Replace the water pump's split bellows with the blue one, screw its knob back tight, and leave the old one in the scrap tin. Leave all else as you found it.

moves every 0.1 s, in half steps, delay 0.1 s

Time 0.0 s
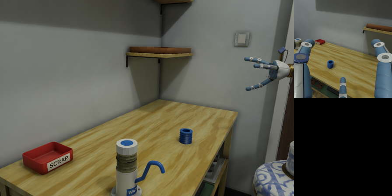C514 R620528491402507517518538591142t500418647i571541647m429541647e649479421

hold
B504501500
B513505500
B524510500
B534515500
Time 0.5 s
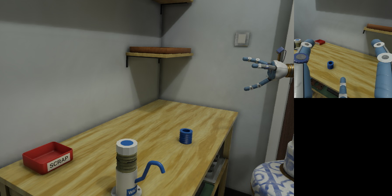C514 R615528490402507516518538591142t500418647i571541647m429541647e643479420

B540517499
B541517499
B538516500
B531513500
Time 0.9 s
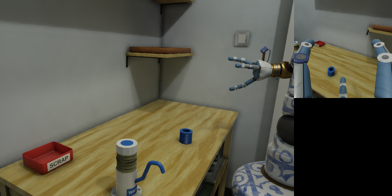C514 R596528488402507517518538591142t500418647i571541647m429541647e625479417

B521509500
B510504500
hold
hold
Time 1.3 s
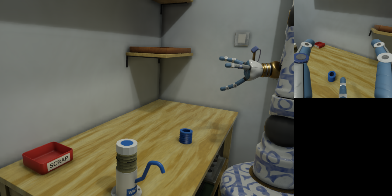C514 R590528487402507517518538591142t500418647i571541647m429541647e618479417

hold
hold
hold
R482500508495500497500t500502500i498499500m502499500
R459500515490502491500t500508500i493496500m507496500
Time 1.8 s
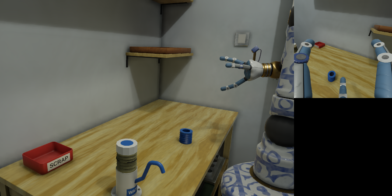C514 R590528487402507517518539590142t500418647i571541647m429541647e618479416

R430500518485502484500t500512500i490494500m510494500
R406500514479502478500t500511500i491495500m509495500
R394500505477506476500t500508500i491495500m509495500
R391502492477508476500t500506500i491495500m509495500
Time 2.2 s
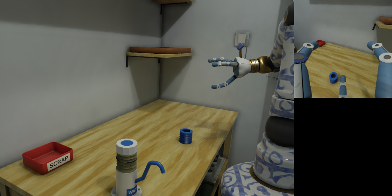C514 R573528491404522516525548584123t500431647i560535647m440535647e610478410

R392504478477508476500t500505500i491495500m509495500
R395504468477508478500t500505500i491495500m509495500e449506438
R395504458477510476500t500507500i492495500m508496500e448510436
R398506453477510476500t500507500i497498500m503498500e456514436
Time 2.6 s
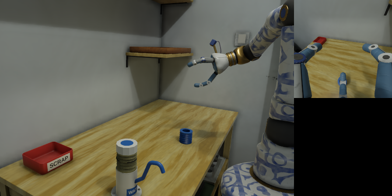C514 R549529486410541515538556573103t500437647i550529647m450529647e599479397

R404506448477510476500t500508500i497498500m503498500e461518439
R405506444479512476500t500501500i495497500m505497500e463520442
R406506438479512476500t500512500i479488497m521488497e464520446
R409508433479514476500t500500499i500500499m500500499e464522452
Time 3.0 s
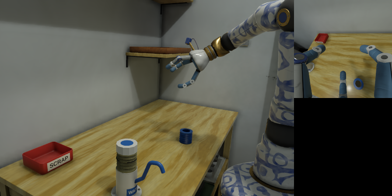C514 R528531474421559514554559559090t500444647i545526647m455526647e591483385

R414510432481514477500t500506499i496498499m504498499e461524456
R417508428481514477500t500497500i511506501m490506501e458526461
R417510426481516477500t500499500e453530464
R420510423483516477500e451534465
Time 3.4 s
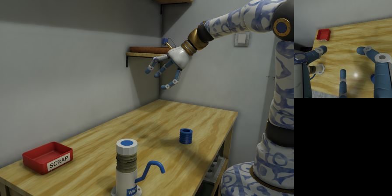C514 R509534459435575511571555544082t500448647i542524647m459524646e582489376

R423512418483516477500e450538469
R428514417483516475500e449540473
R433514414485518476500e450540478
R435516410485518476500m499500500e453540482
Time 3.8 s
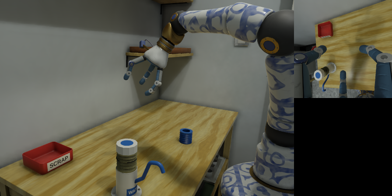C514 R493537441451587509585545528089t500447647i546526647m455526647e570498369

R443518406485518476500e454540487
R449520405485520476500e457540490
R460522402487520476500e465538490
R473524399489518477500e472534489
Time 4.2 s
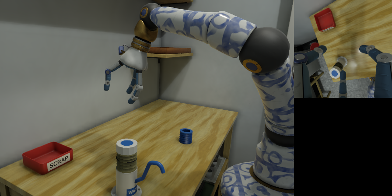C514 R482542420470595506595529511089t500447647i546526647m454526647e561507367

R490526399489518477500e481530485
R508530399489520477500
R529534408492520475500
R543536424493518478500
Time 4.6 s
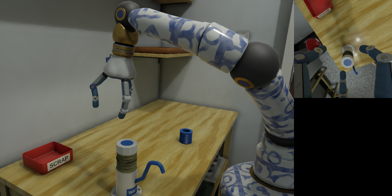C514 R480548400486599503599514497090t500447647i546526647m454526647e558512363

R537532451494512484500
R525524475496508491500
R511514490
R505504497499500498500
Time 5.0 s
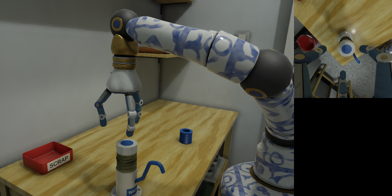C514 R488556388499600500599501486090t500447647i546526647m454526647e561516357

hold
R500498502
R500500500t500503500i498499500m502499500
R501508504500506500500t500505500i496498500m504498500
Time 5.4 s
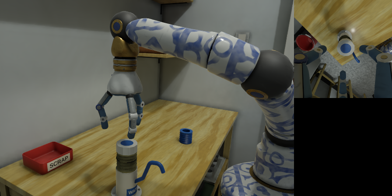C514 R489556388500600500599500486090t500447647i546526647m454526647e561515357

R504520509500514500500t500505500
R505532512500516500500t500505500i496498500m504498500
R505540512500516500500t500505500i496498500m504498500
R502544507500516500500t500505500i496498500m504498500
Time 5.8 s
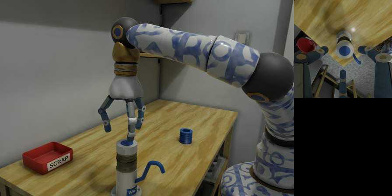C514 R489561390500600500597500477080t500453647i542524647m458524647e561518355

R501540502502516500500t500505500i496498500m504497500
R502532500502516500500t500505500i496497500m504497500
R500522500500516500500t500505500i496497500m505497500
Rt500505500i495497500m505498500
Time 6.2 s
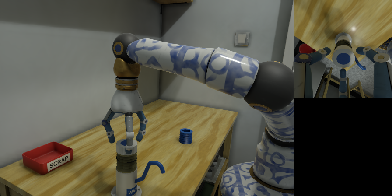C514 R490569390500600500594500465069t500459647i538522647m463521647e561522352

R500504502t500505500i495498500m505498500
Rt500505500i495498500m505497500
R500500500500498500500t500505500i495497500m505497500
R500498500500494500500t500505500i495497500m501499500
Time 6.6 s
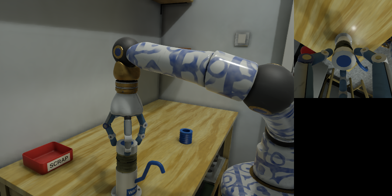C514 R490570391500600500593500463059t500464647i533519647m467519647e561522352

R500498500500488500500t500505500i499499499
R500500500500468500500t500512496i484490494m517490494
R500500500500444500500t500524490i469481484m534481484
R500498500500420500500t500533482i458475473m544476472
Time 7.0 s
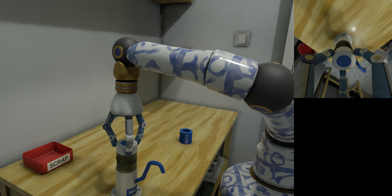C514 R490570390500600500598500480054t500468647i531518646m468518647e561520353

R502498500500402500500t500533483i459476474
R501498502500394500500m542477473
R501498502500392500500t500532484
R501498502500392500500
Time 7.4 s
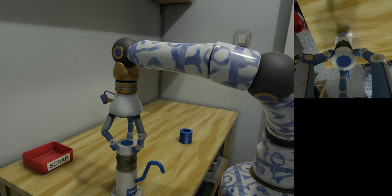C514 R489570390500600500586500551051t500469646i530518646m469517646e564514356

R501498504500394500500
R501498504500394500500
R501498504500392502500
R501498504500392502500
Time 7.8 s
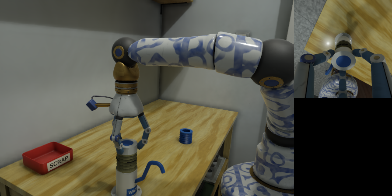C514 R490570390500600500522500597051t500468646i530517646m469517646e566508360

R499498506500392500500
R499498506502394500500
R499498506500392500500
R497498505500394500500i460478475m542479474
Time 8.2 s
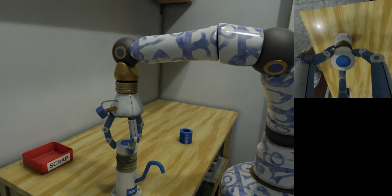C514 R490570390500600500444500583051t500468646i530517646m469516646e568502366

R497498505500394500500
R497498503500392502500
R495498503500392502500
R495498503500392500500
